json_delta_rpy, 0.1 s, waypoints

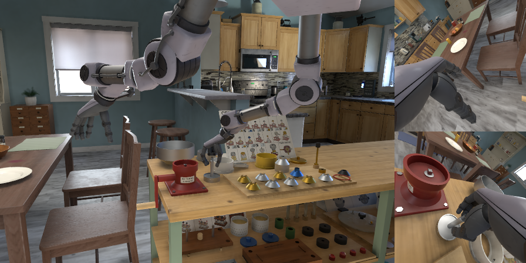R 409 -440 877, 0 0 -100, 100 0 0, 34, tips 15 23 124, 23 71 125, 5 72 125, -11 40 66, -27 38 60. L 641 -27 1046, 0 0 -100, -100 0 0, 96, tips 15 12 123, 26 -105 124, 5 -106 125, -16 -106 122, -40 -102 103. Base. Camera -76 605 1241, 46 -87 -19, -88 -47 0

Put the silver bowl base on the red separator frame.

{"right": {"position": {"x": 0.5, "y": 0.2, "z": -1.7}, "rotation": {"roll": -0.1, "pitch": -0.1, "yaw": -0.1}, "thumb": {"thumb_x": 0.1, "thumb_y": -0.3, "thumb_z": 0.0}, "index": {"index_x": -0.2, "index_y": 0.2, "index_z": 0.0}, "middle": {"middle_x": 0.0, "middle_y": 0.2, "middle_z": 0.1}, "ring": {"ring_x": 0.1, "ring_y": 0.0, "ring_z": -0.6}, "little": {"little_x": 0.0, "little_y": 0.0, "little_z": 0.2}}, "left": {"position": {"x": 0.0, "y": -0.1, "z": -0.1}}, "base": {"forward": 0.1, "left": -0.1, "turn_left": 0.0}}
